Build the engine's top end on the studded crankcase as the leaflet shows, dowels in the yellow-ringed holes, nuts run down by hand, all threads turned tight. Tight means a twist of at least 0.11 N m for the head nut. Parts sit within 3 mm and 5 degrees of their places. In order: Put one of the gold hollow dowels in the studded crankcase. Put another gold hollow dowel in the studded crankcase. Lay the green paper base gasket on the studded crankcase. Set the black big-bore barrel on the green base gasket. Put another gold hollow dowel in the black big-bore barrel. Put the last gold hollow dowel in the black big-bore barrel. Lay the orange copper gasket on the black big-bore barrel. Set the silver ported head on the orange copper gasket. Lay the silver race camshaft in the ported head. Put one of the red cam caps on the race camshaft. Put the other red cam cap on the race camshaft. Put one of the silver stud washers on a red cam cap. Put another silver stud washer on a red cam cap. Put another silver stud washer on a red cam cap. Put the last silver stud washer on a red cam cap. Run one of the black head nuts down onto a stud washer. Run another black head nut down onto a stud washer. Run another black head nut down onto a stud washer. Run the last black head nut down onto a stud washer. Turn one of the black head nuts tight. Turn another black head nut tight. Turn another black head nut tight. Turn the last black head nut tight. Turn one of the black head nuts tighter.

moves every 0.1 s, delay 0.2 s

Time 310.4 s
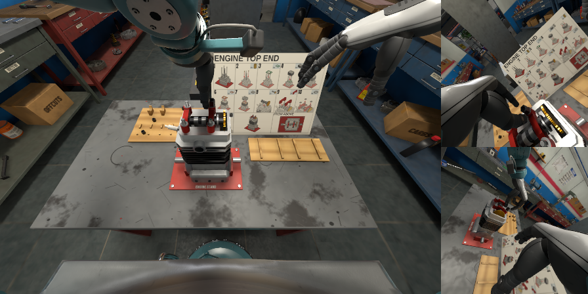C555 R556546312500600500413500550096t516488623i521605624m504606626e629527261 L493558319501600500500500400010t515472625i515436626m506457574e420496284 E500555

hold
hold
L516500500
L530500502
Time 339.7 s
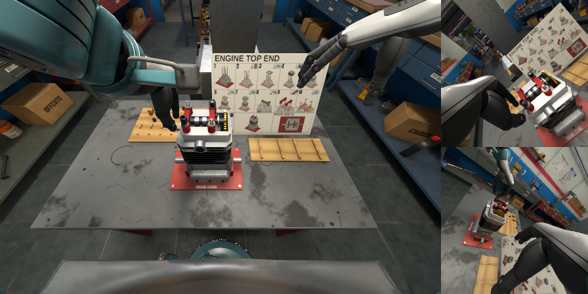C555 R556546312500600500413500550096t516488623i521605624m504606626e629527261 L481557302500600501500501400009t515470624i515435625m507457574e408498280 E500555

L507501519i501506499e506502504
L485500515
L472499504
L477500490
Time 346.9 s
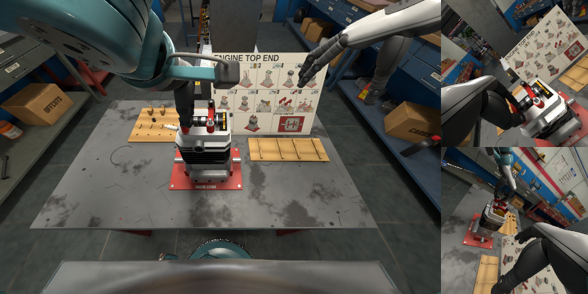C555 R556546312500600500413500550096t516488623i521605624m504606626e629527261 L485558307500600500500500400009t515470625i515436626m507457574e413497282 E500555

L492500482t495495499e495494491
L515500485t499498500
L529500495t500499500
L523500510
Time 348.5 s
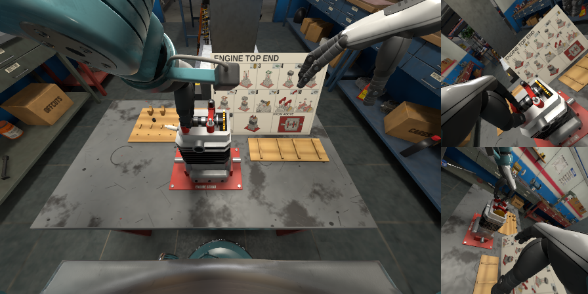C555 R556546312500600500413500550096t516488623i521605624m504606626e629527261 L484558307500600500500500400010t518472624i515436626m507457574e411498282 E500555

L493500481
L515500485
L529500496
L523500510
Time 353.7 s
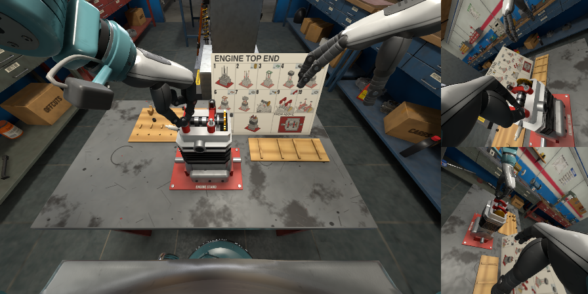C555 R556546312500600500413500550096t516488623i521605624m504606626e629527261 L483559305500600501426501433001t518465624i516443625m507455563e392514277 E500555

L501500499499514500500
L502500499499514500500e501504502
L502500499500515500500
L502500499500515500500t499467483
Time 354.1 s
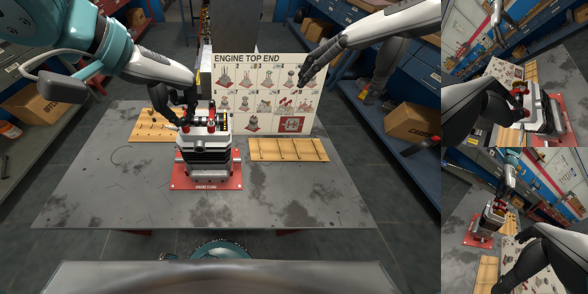C555 R556546312500600500413500550096t516488623i521605624m504606626e629527261 L483558305500600500413500450001t519465624i516443625m507455563e391517278 E500555

L502500499500515500500
L502500499500514500500
L501500499499509500500
Lt497467483
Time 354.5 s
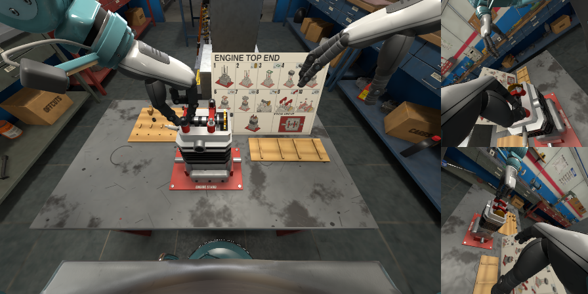C555 R556546312500600500413500550096t516488623i521605624m504606626e629527261 L483558305501600501405501467001t520465624i516443625m507455563e391519279 E500555

hold
hold
L502500498500506501500t495467484
L502500498500512501500
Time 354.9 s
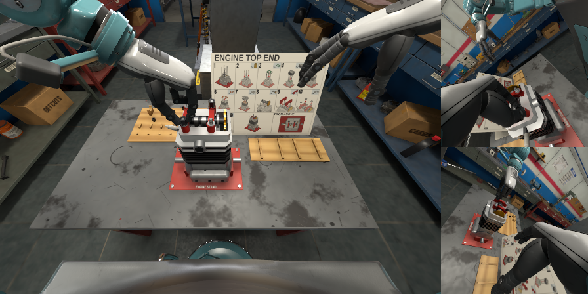C555 R556546312500600500413500550096t516488623i521605624m504606626e629527261 L483558305501600500403501475001t521465624i516443625m507455563e391521279 E500555

L502500498500515500500
L502500498499515500500
L501500498499515500500e506502506
L501500498500515500500
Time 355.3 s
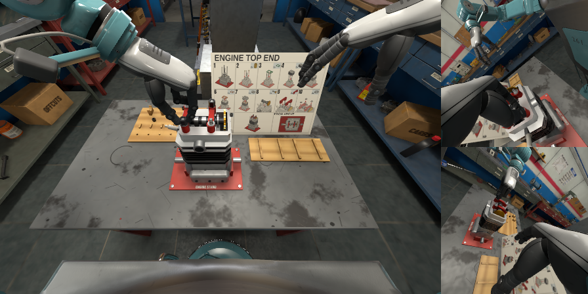C555 R556546312500600500413500550096t516488623i521605624m504606626e629527261 L483558305501600501401501488001t520465624i516443625m507455563e392522281 E500555

Lt494467483
L501500498499504501500
hold
Lt493467483i507535480
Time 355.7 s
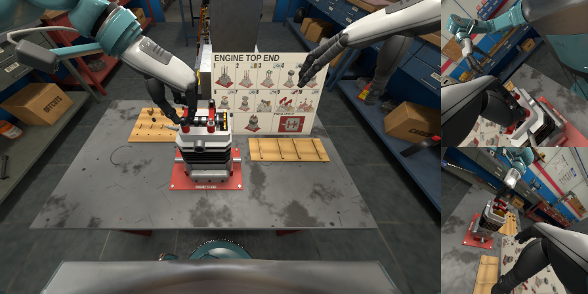C555 R556546312500600500413500550096t516488623i521605624m504606626e629527261 L483558305501600501400501506001t521465624i516443625m507455563e394524283 E500555

hold
hold
Lt496483493i504519492
Lt501500500i500500501
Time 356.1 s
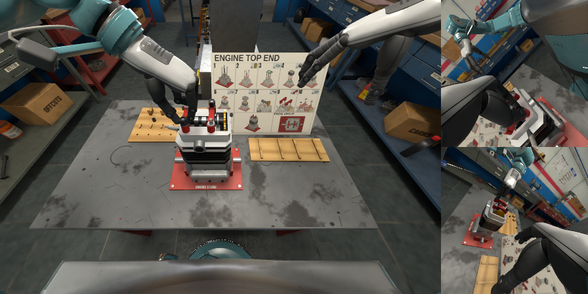C555 R556546312500600500413500550096t516488623i521605624m504606626e629527261 L483558305501600500400501507001t520465624i516443625m507455563e394524283 E500555

Lt500501500i499499500
Lt501501500i496497500
Lt500501500i498498499
L500500501t500502499i499498499
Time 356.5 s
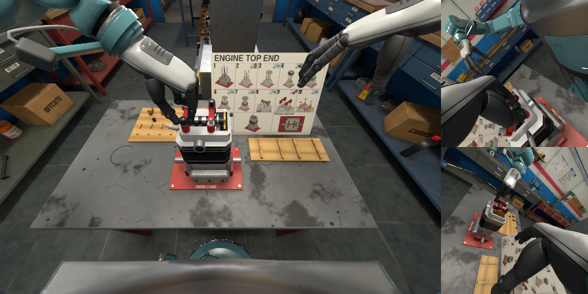C555 R556546312500600500413500550096t516488623i521605624m504606626e629527261 L483558305500600500400500508004t521467624i516441626m507455562e394524284 E500555

Lt497505500i499494500m500501504
Lt495506500i499494500
Lt495503500i500496500m499501508
Lm499500505
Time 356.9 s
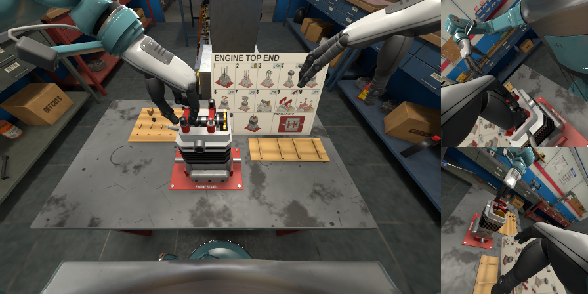C555 R556546312500600500413500550096t516488623i521605624m504606626e629527261 L483558305500600500400500508010t519471624i515436626m507456565e394524284 E500555

Lm499500504
Lm500500502
Lm500500502
Lm500500502
L500497500m500500502
L500490500m500500502
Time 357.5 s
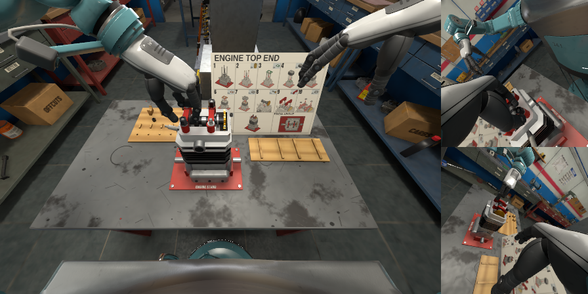C555 R556546312500600500413500550096t516488623i521605624m504606626e629527261 L483558305500600500400500508012t516472624i516435625m506456571e394524284 E500555

L499487504500498500500m500500502
L497488511500495500500
L494490520500490500500
L490491531501485500500
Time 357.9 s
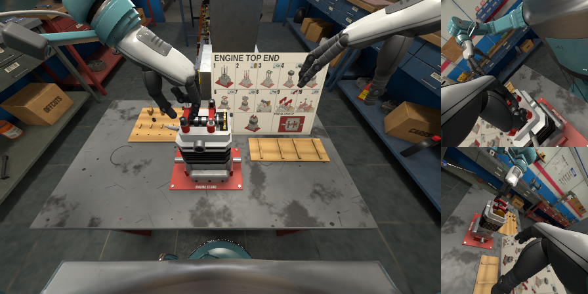C555 R556546312500600500413500550096t516488623i521605624m504606626e629527261 L483554306500600500400500506012t516472624i516435625m506456574e395522284 E500555

L488499538501482500500
L488511540500481500500e498502499
L488523540500481500500e498505500
L488531540501481500500e499509502
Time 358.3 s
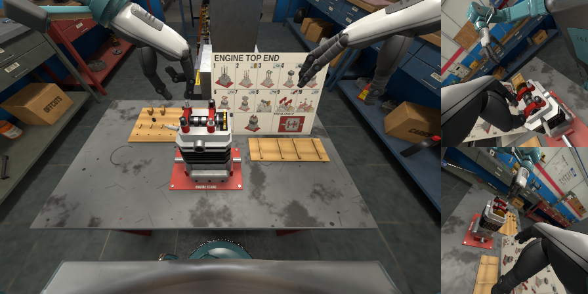C555 R556546312500600500413500550096t516488623i521605624m504606626e629527261 L478552320500600500401500483012t516472624i516435625m506456574e395522283 E500555

L488536539501481500500e500513504
L488536539501481500500e502512505
L489537539500482500500e505512507
L489537539500482500500e507512508
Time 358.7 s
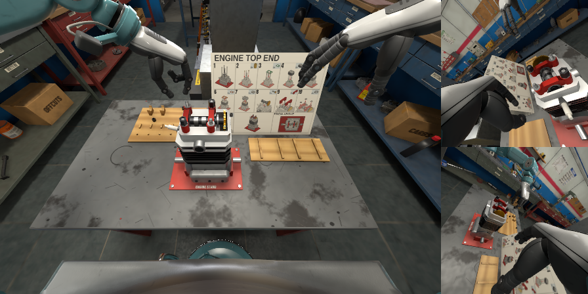C555 R556546312500600500413500550096t516488623i521605624m504606626e629527261 L473566337500600500410500456012t516472624i516435625m506456574e395526285 E500555

L489538539501481500500e509512509
L488537539501481500500e511512510
L489537539501481500500e514514512
L489538539501481501500e517516513
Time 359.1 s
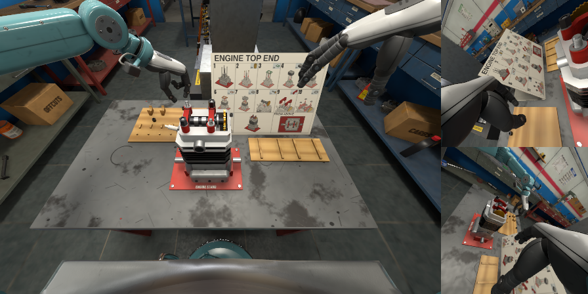C555 R556546312500600500413500550096t516488623i521605624m504606626e629527261 L468582354500600499426500433012t516472624i516435625m506456574e399532289 E500555

L489538539501482501500e521515514
L489537539501482500500e524516514
L489537539501481500500
L489537539501481500500
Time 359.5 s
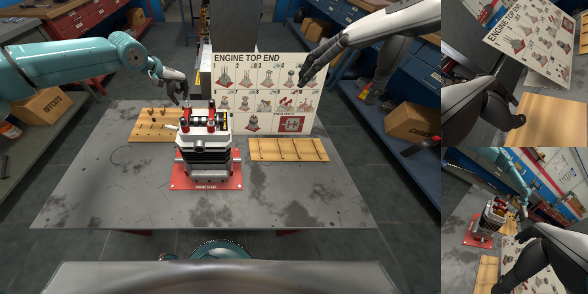C555 R556546312500600500413500550096t516488623i521605624m504606626e629527261 L463598371500600499447499415012t516472624i516435625m506456574e408538295 E500555

L490534535501483500500
L492528530501487500500
L495518520501491501500
L499508509
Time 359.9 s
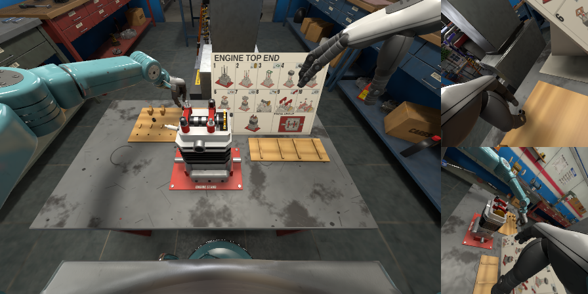C555 R556546312500600500413500550096t516488623i521605624m504606626e629527261 L458611385500600499469499405012t516472624i516435625m506456574e419546299 E500555

hold
L500501500501500500500
hold
hold
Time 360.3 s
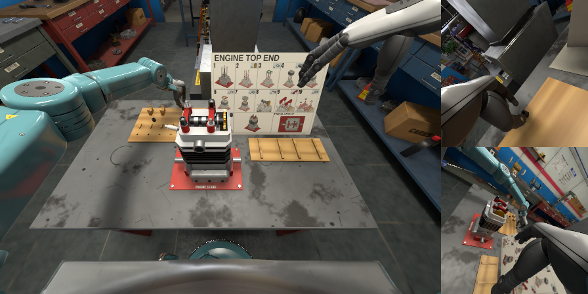C555 R556546312500600500413500550096t516488623i521605624m504606626e629527261 L457616390500600500476500403012t516472624i516435625m506456574e426551301 E500555

hold
L500507501500502500500t500501500i500499500
L500513502500503500500
L500515501
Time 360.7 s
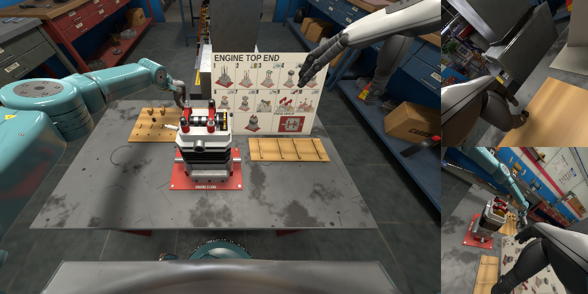C555 R556546312500600500413500550096t516488623i521605624m504606626e629527261 L457616390500600500476500403012t516472624i516435625m506456574e426552301 E500555

L501512501
L500508500
hold
hold
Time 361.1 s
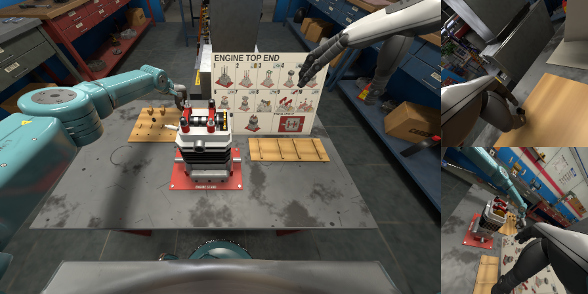C555 R556546312500600500413500550096t516488623i521605624m504606626e629527261 L457622391500600500474500404013t515473624i516434625m506456574e429555301 E500555

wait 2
Lt500496500i500504500
hold
Li500505500
Lt500497500i500505500
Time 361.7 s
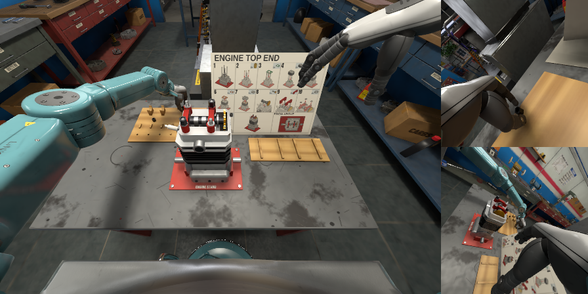C555 R556546312500600500413500550096t516488623i521605624m504606626e629527261 L457622391500600500474500403011t515472624i516435625m506456574e429555301 E500555

Li500505500
Lt499497500i500505500
Li500505500
Lt500501500i500502499
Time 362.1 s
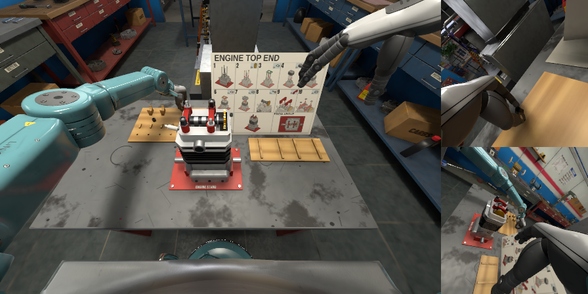C555 R556546312500600500413500550096t516488623i521605624m504606626e629527261 L457622391500600500474500403005t516469624i516441626m506456574e429555301 E500555

Lt501497499i501505498m500500499
Lt501492498i501508497m500500497
Lt501489497i501509497
Lm500500497
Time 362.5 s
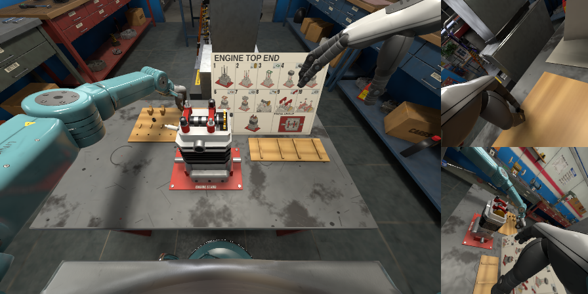C555 R556546312500600500413500550096t516488623i521605624m504606626e629527261 L457622391500600500474500403004t515469624i516443625m506456574e429555301 E500555

Lt501490497m500500497
Lm500500497
Lm500500497
hold
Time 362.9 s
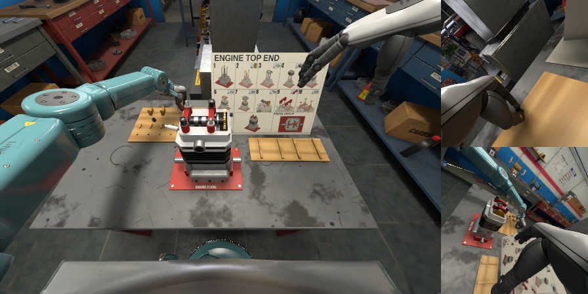C555 R556546312500600500413500550096t516488623i521605624m504606626e629527261 L457622391500600500474500403003t515468624i516443625m506456570e429555301 E500555

Li502509497m500500497
L500496500
L500490500
L502483495500502500500m500500497
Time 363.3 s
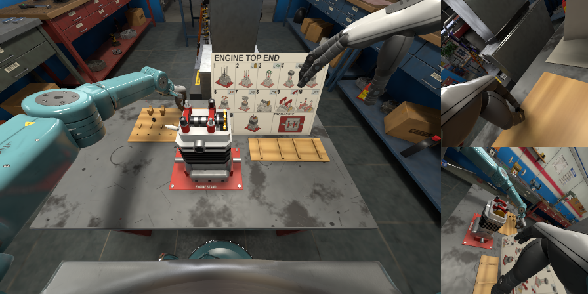C555 R556546312500600500413500550096t516488623i521605624m504606626e629527261 L457622391500600500474500403003t515467624i516443625m506456567e429555301 E500555

L506478485500505500500e473478496
L509473474500508500500e465472493
L511469467499510500500e464472490
L513467464499511499500e468474489
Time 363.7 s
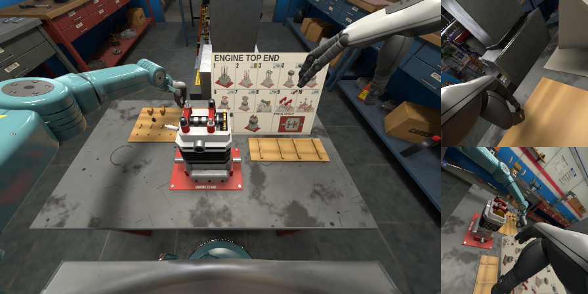C555 R556546312500600500413500550096t516488623i521605624m504606626e629527261 L458614387500600501469501405003t515467624i517443625m506456564e423550300 E500555

L513466464499512499500
L513464464499512500500
L513465464499511500500
L513465464499511500500
